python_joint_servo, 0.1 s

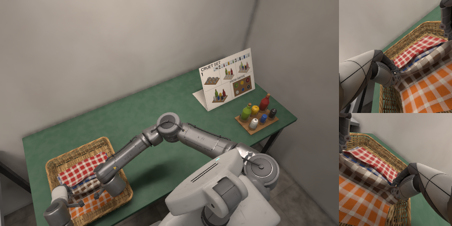R joints 86 -2 -89 78 -143 84 -74, 539 226 78, 17 0 -99, 99 0 17, 0, tips 18 46 133, 25 62 136, 7 61 135, -11 56 131. L joints 16 85 -56 120 3 -38 88, 539 427 80, 17 0 -99, -99 0 -17, 0, tips 18 -46 133, 26 -60 136, 7 -59 135, -11 -54 132. Torso joints 763. Base. Camera -24 173 1165, 55 -30 -78, -50 -87 -1
right.servo_j([1.495, -0.031, -1.548, 1.354, -2.504, 1.473, -1.297])
right.gripper.move(0.000)
right.move_thumb(0.018, 0.046, 0.133)
right.move_index(0.025, 0.062, 0.136)
right.move_middle(0.007, 0.061, 0.135)
right.move_ring(-0.011, 0.056, 0.131)
left.servo_j([0.283, 1.486, -0.983, 2.100, 0.058, -0.655, 1.539])
left.gripper.move(0.000)
left.move_thumb(0.018, -0.046, 0.133)
left.move_index(0.026, -0.060, 0.136)
left.move_middle(0.007, -0.059, 0.135)
left.move_ring(-0.011, -0.054, 0.132)
torso.move(0.763)
base.move(0.000, 0.000, 0.000)

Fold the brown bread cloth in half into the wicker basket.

right.servo_j([1.474, -0.039, -1.545, 1.366, -2.526, 1.493, -1.290])
right.move_thumb(0.019, 0.057, 0.128)
right.move_index(0.023, 0.052, 0.132)
right.move_middle(0.006, 0.057, 0.133)
left.servo_j([0.267, 1.489, -0.997, 2.099, 0.013, -0.646, 1.575])
left.move_thumb(0.019, -0.059, 0.128)
left.move_index(0.023, -0.050, 0.132)
left.move_middle(0.007, -0.055, 0.133)
left.move_ring(-0.011, -0.055, 0.132)
